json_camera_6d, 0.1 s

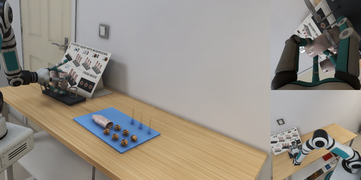R -416 -77 1338, 73 -7 68, -66 -31 69, 44, tips 0 -31 147, 88 -29 145, 18 24 146, -18 23 146, -98 -32 141. Base. Camera 1372, 11 -94 -34
{"arm": {"position": [-0.416, -0.077, 1.338], "rotation": [-0.160, 0.950, 0.269, -0.661, -0.305, 0.686], "gripper": 0.044, "thumb": [0.000, -0.031, 0.147], "index": [0.088, -0.029, 0.145], "middle": [0.018, 0.024, 0.146], "ring": [-0.018, 0.023, 0.146], "little": [-0.098, -0.032, 0.141]}, "base": [0.000, 0.000, 0.000]}

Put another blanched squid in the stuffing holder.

{"arm": {"position": [-0.416, -0.077, 1.338], "rotation": [-0.160, 0.950, 0.268, -0.661, -0.305, 0.686], "gripper": 0.029, "thumb": [0.000, -0.020, 0.142], "index": [0.089, -0.029, 0.145], "middle": [0.018, 0.018, 0.144], "ring": [-0.018, 0.017, 0.144], "little": [-0.100, -0.033, 0.141]}, "base": [0.000, 0.000, 0.000]}
